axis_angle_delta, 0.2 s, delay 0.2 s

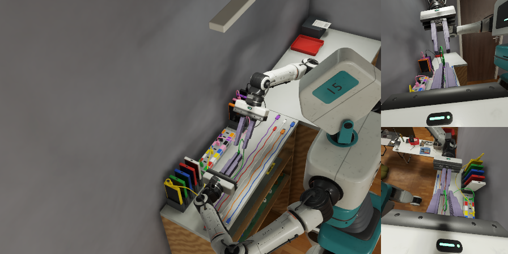R 429 68 238, -1 63 -77, 100 0 -1, 25. L 429 92 185, 0 -100 0, -100 0 0, 6. Base. Camera -148 1034 1544, 45 -53 -72, -83 -55 -11

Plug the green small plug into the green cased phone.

right position: 0.0 1.9 -2.1; rotation: 0.32 -0.48 -0.81 0.4
left position: 0.0 0.0 0.0; rotation: -0.58 -0.05 0.81 0.1; gripper: 0.0
base: 0.0 0.0 0.0
